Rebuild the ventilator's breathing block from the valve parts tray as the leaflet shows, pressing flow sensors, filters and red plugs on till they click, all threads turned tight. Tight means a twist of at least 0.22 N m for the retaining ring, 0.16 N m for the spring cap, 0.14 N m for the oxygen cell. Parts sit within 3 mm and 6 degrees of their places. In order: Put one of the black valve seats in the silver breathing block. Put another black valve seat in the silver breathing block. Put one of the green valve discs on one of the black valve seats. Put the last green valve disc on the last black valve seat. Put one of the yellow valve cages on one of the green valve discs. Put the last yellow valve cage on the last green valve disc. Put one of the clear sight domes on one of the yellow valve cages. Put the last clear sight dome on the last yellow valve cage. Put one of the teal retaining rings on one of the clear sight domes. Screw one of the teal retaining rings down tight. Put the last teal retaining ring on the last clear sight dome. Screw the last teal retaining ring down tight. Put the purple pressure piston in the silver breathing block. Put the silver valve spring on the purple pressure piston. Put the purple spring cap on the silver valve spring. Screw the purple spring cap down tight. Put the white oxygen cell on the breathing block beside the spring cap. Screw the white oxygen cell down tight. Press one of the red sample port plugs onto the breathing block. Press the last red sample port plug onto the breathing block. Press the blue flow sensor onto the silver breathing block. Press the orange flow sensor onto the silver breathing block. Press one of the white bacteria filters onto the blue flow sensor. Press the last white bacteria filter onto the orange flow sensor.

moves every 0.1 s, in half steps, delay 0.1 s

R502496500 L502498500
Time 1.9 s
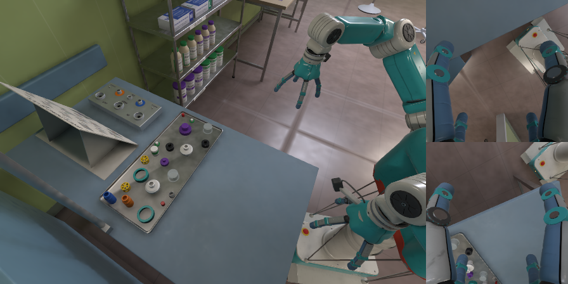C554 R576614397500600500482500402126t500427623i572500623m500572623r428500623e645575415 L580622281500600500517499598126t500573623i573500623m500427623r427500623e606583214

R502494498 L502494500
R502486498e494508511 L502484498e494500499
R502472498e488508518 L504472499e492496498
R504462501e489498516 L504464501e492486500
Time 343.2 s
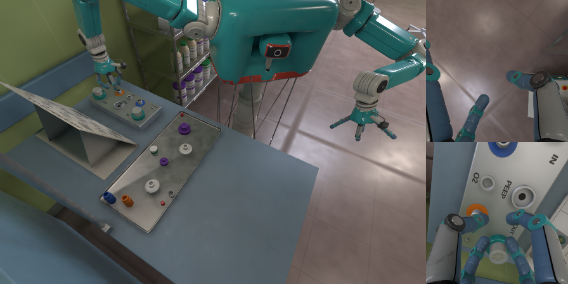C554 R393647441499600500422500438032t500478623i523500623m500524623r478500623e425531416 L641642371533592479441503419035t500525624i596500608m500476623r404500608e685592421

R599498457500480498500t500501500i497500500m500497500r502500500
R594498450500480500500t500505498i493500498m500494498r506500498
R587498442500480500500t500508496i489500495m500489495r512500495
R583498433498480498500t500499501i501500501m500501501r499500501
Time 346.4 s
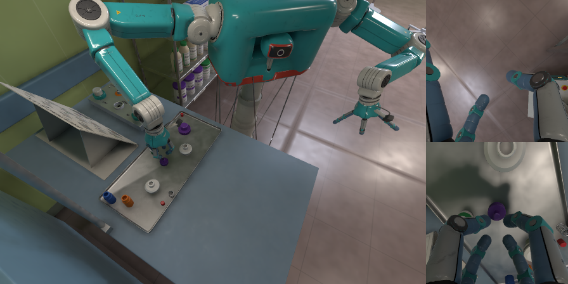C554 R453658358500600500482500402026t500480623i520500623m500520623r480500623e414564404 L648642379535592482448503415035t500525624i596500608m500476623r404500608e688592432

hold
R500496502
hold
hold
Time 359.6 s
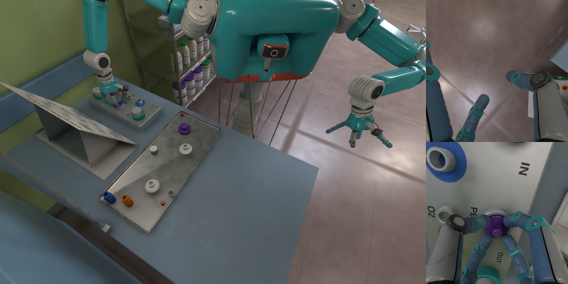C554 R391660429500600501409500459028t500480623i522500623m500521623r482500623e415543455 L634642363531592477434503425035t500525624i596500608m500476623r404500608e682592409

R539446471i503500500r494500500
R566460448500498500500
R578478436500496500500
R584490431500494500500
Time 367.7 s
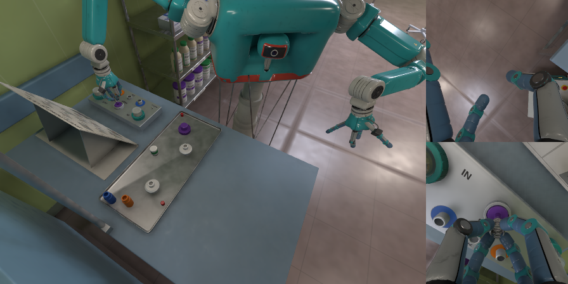C554 R391654429500600501419500559014t500486623i514500623m500514623r486500623e417540458 L634642363531592477434503425035t500525624i596500608m500476623r404500608e682592409

R498502500
R498506498498500500500
R500508498
R500508500
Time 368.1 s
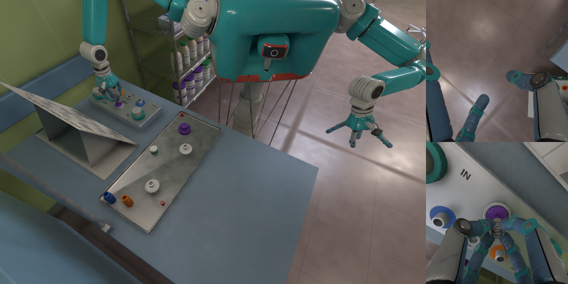C554 R391655429500600500419500559014t500486623i514500623m500514623r486500623e416540457 L634642363531592477434503425035t500525624i596500608m500476623r404500608e682592409

R500508500
R500508500
R500510502
R500510502
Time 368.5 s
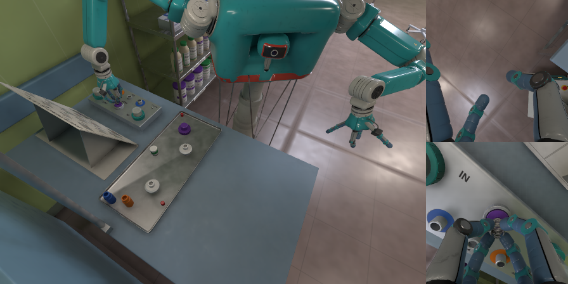C554 R391657429500600500419500559014t500486623i514500623m500514623r486500623e415542455 L634642363531592477434503425035t500525624i596500608m500476623r404500608e682592409

R500506500i488499494m500488494r512499494
R500502500i488499494r512499494
R500502502t500510495i488499494r512499494
R500502502i488499494r512499494
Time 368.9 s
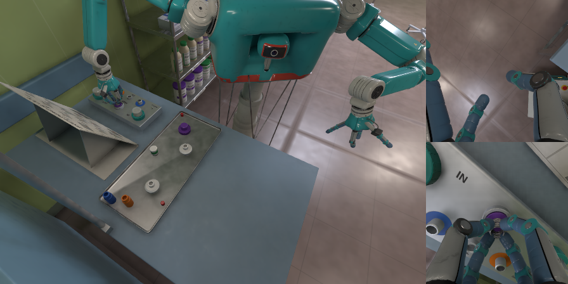C554 R391659429500600500419500559014t500487623i514500623m500514623r486500623e415543454 L634642363531592477434503425035t500525624i596500608m500476623r404500608e682592409

Ri488499494r512499494
Ri488499494r512499494
Ri488499494r512499494
Rt500509495i488499494r512499494
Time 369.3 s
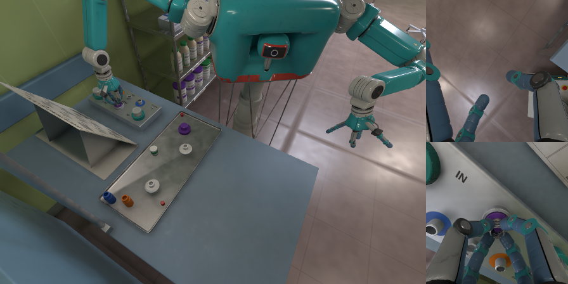C554 R391659429500600500419500559014t500487623i514500623m500514623r486500622e415543454 L634642363531592477434503425035t500525624i596500608m500476623r404500608e682592409

Rt500507497i491499496m500491496r509499496
Rt500502499i497500499m500497499r503500499
Rt500499500i501500500m500501500r499500500
Rt500498500i502500500m500502500r498500500
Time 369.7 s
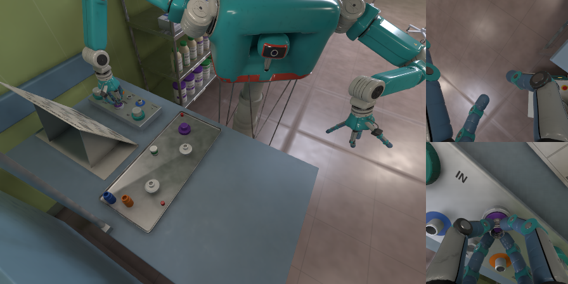C554 R391659429500600500419500559015t500486623i515500623m500515623r486500623e415543454 L634642363531592477434503425035t500525624i596500608m500476623r404500608e682592409

Rt500497500i503500500m500503500r497500500
R500498500t500496500i504500500m500504500r496500500
Rt500493500i507500500m500506500r493500500
Ri505500500
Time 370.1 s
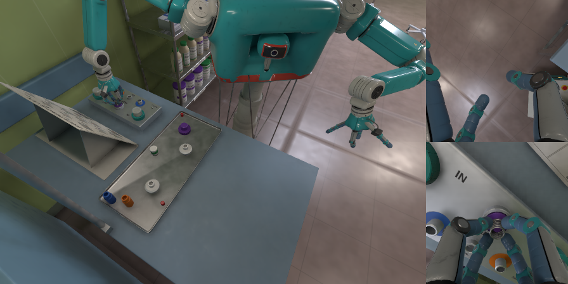C554 R391659429500600500419500559023t500482623i518500623m500518623r483500623e415543454 L634642363531592477434503425035t500525624i596500608m500476623r404500608e682592409

Rm500504500
R500494500
R504470499500498500500i501500500
R512448490500494500500t500496500i504500500m500504500r496500500
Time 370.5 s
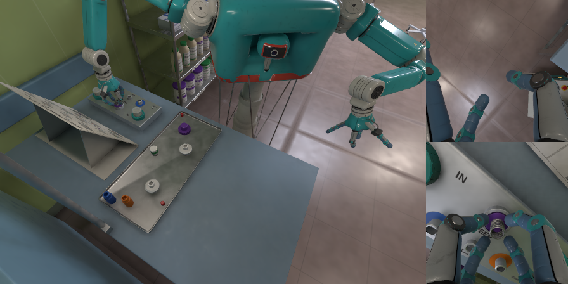C554 R391658429500600500419500559032t500477623i522500623m500523623r478500623e416541456 L634642363531592477434503425035t500525624i596500608m500476623r404500608e682592409

R535450466500484500500t500493500i507500500m500507500r493500500
R561464443500472500500
R574482429500468500500
R578492426500466500500e493504474
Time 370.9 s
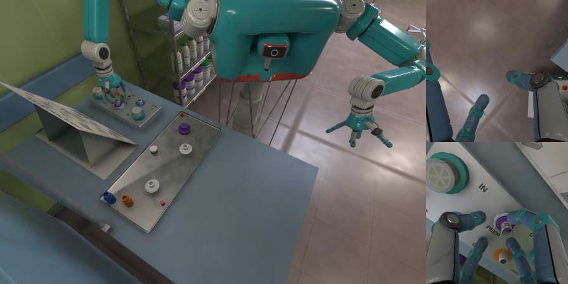C554 R400649420500600500411500546044t500471623i528500623m500528623r472500623e418536456 L634642363531592477434503425035t500525624i596500608m500476623r404500608e682592409

R580496429500466500500e488514471
R580496431500466500500
R581498433500466500500
R583498435500466500500
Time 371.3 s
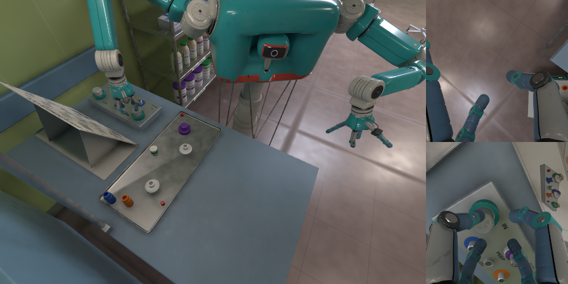C554 R417649404500600500403499522046t500470623i529500623m500530623r471500623e415540448 L634642363531592477434503425035t500525624i596500608m500476623r404500608e682592409

R586498440500466500500
R589498445498466498500
R591498447498466498500
R592496450500466500500
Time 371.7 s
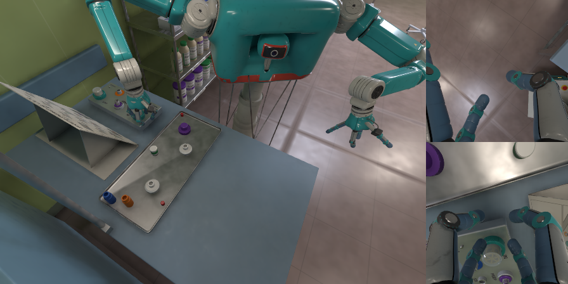C554 R436649391500600500400500497046t500470623i529500623m500530623r471500623e412548436 L634642363531592477434503425035t500525624i596500608m500476623r404500608e682592409

R594496450500468500500
R594498450500466500500
R591498453500466500500
R593498456500466500500e519544406
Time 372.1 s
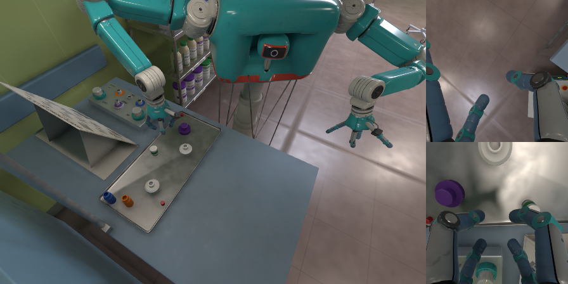C554 R456649379500600500404500471046t500470623i529500623m500530623r471500623e412559418 L634642363531592477434503425035t500525624i596500608m500476623r404500608e682592409

R596498459498466500500e530544404
R600498461498466500500
R601498466500468500500
R600496470500466500500
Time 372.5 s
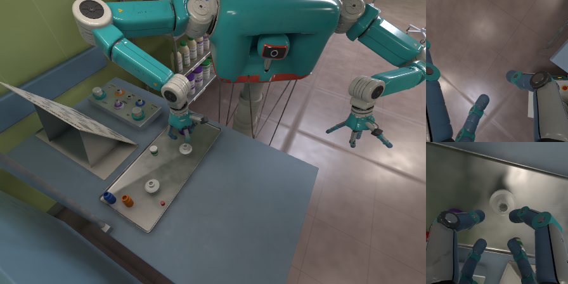C554 R478650370500600500414500448046t500470623i529500623m500530623r471500623e420569397 L634642363531592477434503425035t500525624i596500608m500476623r404500608e682593409

R601498474500466500500
R601500476500466500500
R601508476498466500500e577530426
R592516478498468498500e580528437
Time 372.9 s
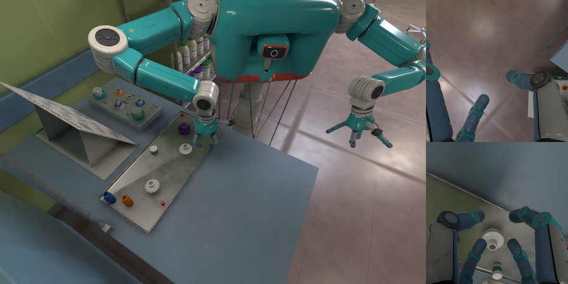C554 R500650364499600500430500428046t500470623i529500623m500530623r471500623e436576380 L634642363531592477434503425035t500525624i596500608m500476623r404500608e682593409

R566528485500476500500
R538534494500484500500
R516524499
hold
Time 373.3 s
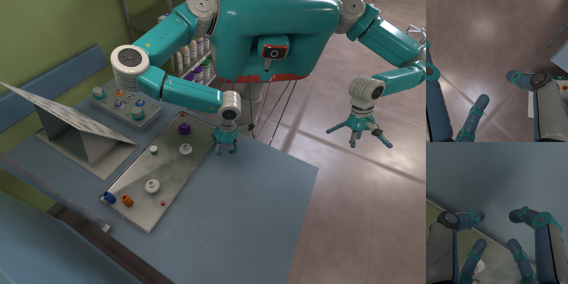C554 R512657361499600501443500418046t500470623i529500623m500530623r471500623e445582373 L634642363531592477434503425035t500525624i596500608m500476623r404500608e682593409

hold
hold
B500500497
B499500488
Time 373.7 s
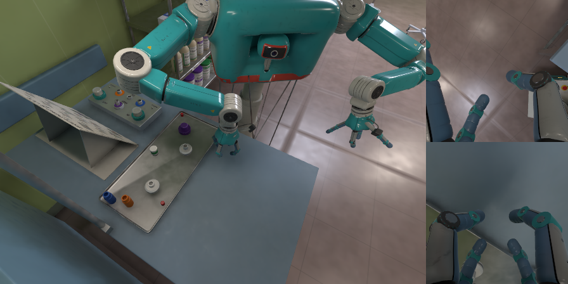C554 R513657361500600500443500418046t500470623i529500623m500530623r471500623e445582373 L634642363531592477434503425035t500525624i596500608m500476623r404500608e682593409

B499500475
R497496504 L497496504 B499499461
B499498450
B498497440
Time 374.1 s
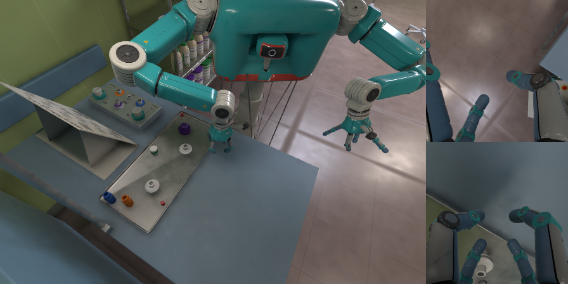C554 R504657366500600500435500424046t500470623i529500623m500530623r471500623e438582385 L624642356528592473427503432035t500525624i596500608m500476623r404500608e677593396

L498498498 B498495433
R500498502 B498493428
B498491425
R498498502 B498489425
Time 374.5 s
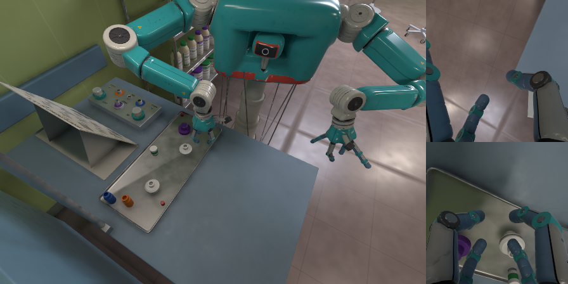C554 R488657379500600500420500440046t500470623i529500623m500530623r471500623e427582412 L603642343522592468414503449035t500525624i596500608m500476623r404500608e663593372

B497487429
L500498502 B497484435
R502498500 B496481443
L500498500 B495479451
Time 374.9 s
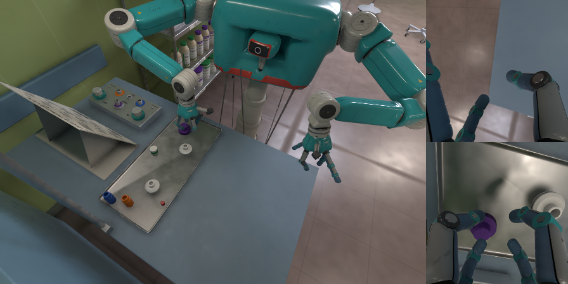C554 R474657393500600500410500457046t500470623i529500623m500530623r471500623e422582437 L580642335515592464406503467035t500525624i596500608m500476623r404500608e645593350

B495477457
B495475467
B496474481
L504498503
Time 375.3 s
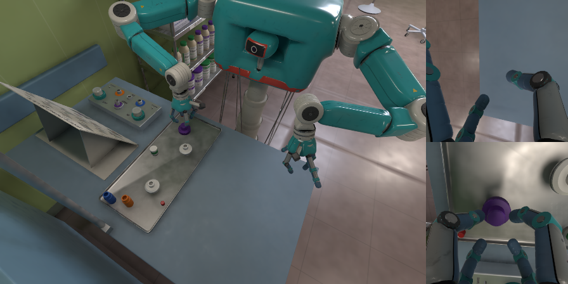C554 R470657400500600500406500466046t500470623i529500623m500530623r471500623e422582450 L570642332512592463403503476035t500525624i596500608m500476623r404500608e636593342

R502496500
hold
hold
hold
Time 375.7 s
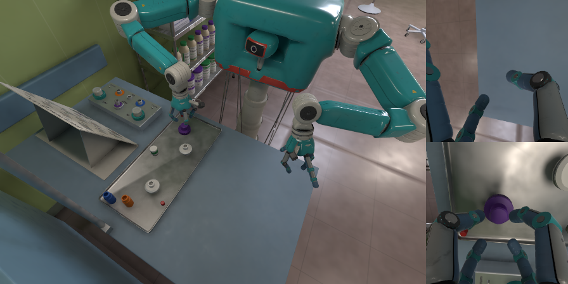C554 R470657401500600500406500466046t500470623i529500623m500530623r471500623e422582450 L570642333512592463403503477035t500525624i596500608m500476623r404500608e636593342

hold
R498524500 B500500500
R496550497
R496558499
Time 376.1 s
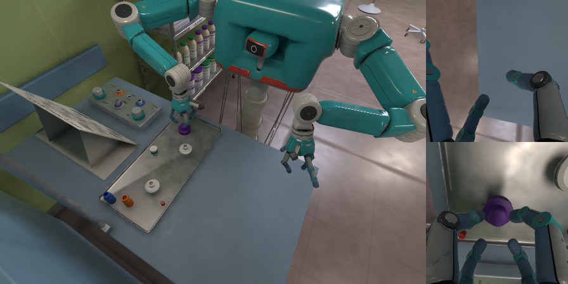C554 R469663400500600500406500466046t500470623i529500623m500530623r471500623e423585450 L570642333512592463403503477035t500525624i596500608m500476623r404500608e636593342

R502544502
R502524502
hold
hold
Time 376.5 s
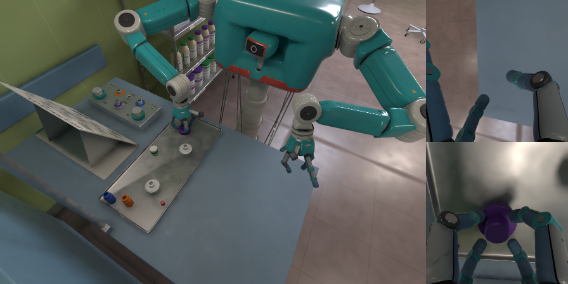C554 R469669400500600500406500466046t500470623i529500623m500530623r471500623e424589449 L570642333512592463403503477035t500525624i596500608m500476623r404500608e636593342

hold
Rt500504500i496500500m500496500r504500500
Rt500505500i495500500m500495500
Rt500505500r504500500
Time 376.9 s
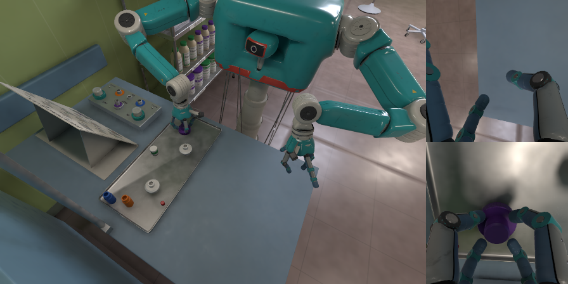C554 R469669400500600500406500466041t500473623i527500623m500527623r473500623e424589450 L570642333512592463403503477035t500525624i596500608m500476623r404500608e636593342

Rt500505500i495500500m500495500r505500500
Rt500505500i495500500m500495500
Rt500505500i495500500m500495500r505500500
Rt500505500i495500500m500495500r505500500
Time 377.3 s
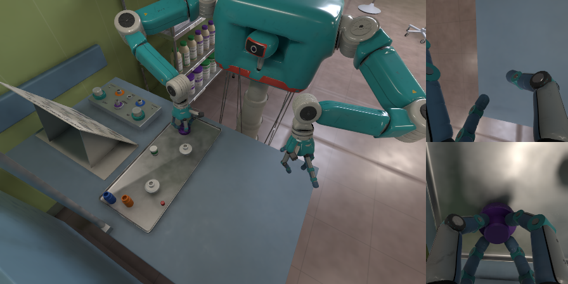C554 R469669400500600500406500466030t500479623i522500623m500522623r477500623e424589450 L570642333512592463403503477035t500525624i596500608m500476623r404500608e636593342

Rt500501500i495500500m500499500r505500500
Rt500505498i494500498m500493498r506500498
Rt500513493i482500490m500481490r518500491
Rt500521488i472500482m500470482r528500483
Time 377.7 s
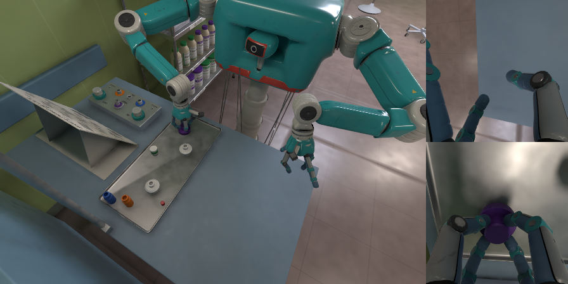C554 R469669400500600500406500466027t500480623i520500623m500521623r480500623e424589450 L570642333512592463403503477035t500525624i596500608m500476623r404500608e636593342

Rt500522487i470500480m500469480r530500481
R502492502i471500481m500470481
R502466502
R498436502500498500500
